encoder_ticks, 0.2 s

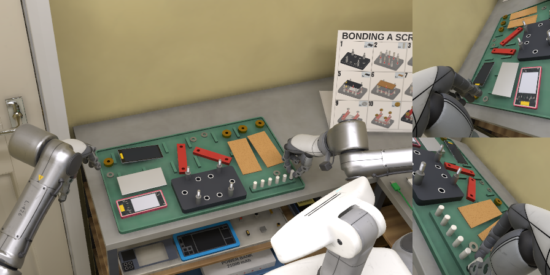R joints 62 80 -73 134 49 -48 55, 571 -225 894, 5 3 -100, 86 50 6, 0, tips 17 41 134, 17 62 135, 7 47 76, -11 43 68. L joints 40 68 -13 116 87 -82 2, 605 336 999, 0 0 -100, -71 71 0, 104, tips 9 10 133, 25 -112 135, 7 -113 135, -11 -113 131. Torso joints 627. Base. Camera -352 408 2049, 67 -27 -69, -33 -94 5
2753,2959,1216,3574,2601,1505,2670,0,17,41,134,17,62,135,7,47,76,-11,43,68,2505,2822,1896,3362,3037,1116,2065,104,9,10,133,25,-112,135,7,-113,135,-11,-113,131,627,0,0,2048

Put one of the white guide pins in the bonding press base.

2790,2940,1232,3586,2624,1447,2711,0,18,55,130,19,49,130,7,47,74,-11,43,65,2505,2822,1896,3362,3037,1116,2065,104,9,10,133,25,-112,135,7,-113,135,-11,-113,131,627,0,0,2048
